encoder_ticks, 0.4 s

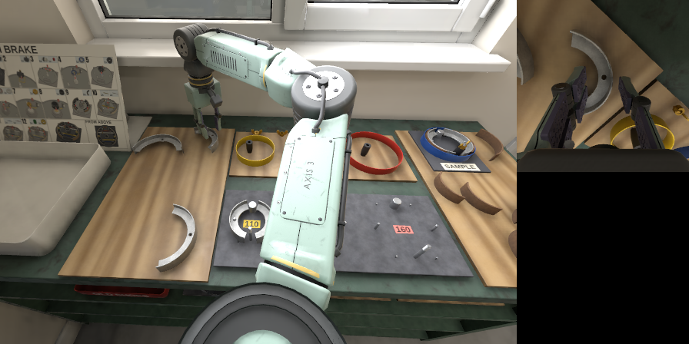R joints 20 108 -96 74 109 -90 13, 806 178 57, 0 0 -100, 63 -78 0, 40. Torso joints 562. Base. Camera 234 3 490, 67 3 -74, 4 -100 0
2280,3281,961,2886,3290,1023,2198,40,562,0,0,2048

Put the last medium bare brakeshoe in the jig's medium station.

2283,3258,953,2899,3270,1041,2205,0,562,0,0,2048
